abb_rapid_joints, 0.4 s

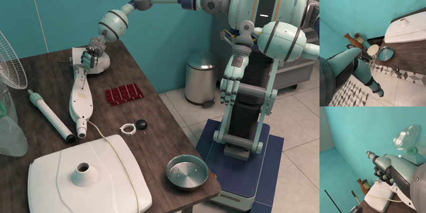R joints -3 87 -24 73 40 54 118, 519 -566 243, 51 85 -9, 82 -46 34, 0, tips 68 94 80, 22 39 60, 5 38 58, -12 34 51. L joints 92 14 -81 107 56 -99 87, 517 -41 253, 0 0 -100, -100 0 0, 96, tips 15 12 123, 21 -106 124, 4 -106 125, -13 -107 122. Torso joints 346. Camera 1496 97 982, -71 -29 -64, -38 93 0
T_ROB_R: MoveAbsJ [-3.4,87.1,-24.0,72.7,40.4,54.3,118.4], vmax, fine, tool0;
T_ROB_R: g_MoveTo 0.0;
T_ROB_R: Set_thumb [68.0,93.7,79.9];
T_ROB_R: Set_index [22.3,39.2,60.4];
T_ROB_R: Set_middle [4.9,37.6,57.7];
T_ROB_R: Set_ring [-11.9,34.3,50.9];
T_ROB_L: MoveAbsJ [92.1,14.4,-80.9,106.6,56.4,-98.5,86.9], vmax, fine, tool0;
T_ROB_L: g_MoveTo 96.0;
T_ROB_L: Set_thumb [15.1,12.0,123.1];
T_ROB_L: Set_index [21.1,-105.7,124.2];
T_ROB_L: Set_middle [4.0,-106.2,125.3];
T_ROB_L: Set_ring [-12.5,-106.9,121.6];
Set_torso [346.3];

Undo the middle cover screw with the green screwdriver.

T_ROB_R: MoveAbsJ [5.8,82.5,-26.6,65.7,24.0,60.0,131.0], vmax, fine, tool0;
T_ROB_R: Set_thumb [64.2,96.1,79.9];
T_ROB_R: Set_index [22.5,43.8,57.3];
T_ROB_R: Set_middle [5.0,43.3,52.8];
T_ROB_R: Set_ring [-12.6,39.0,46.7];
T_ROB_L: MoveAbsJ [92.1,14.2,-81.0,106.3,56.4,-98.5,86.8], vmax, fine, tool0;
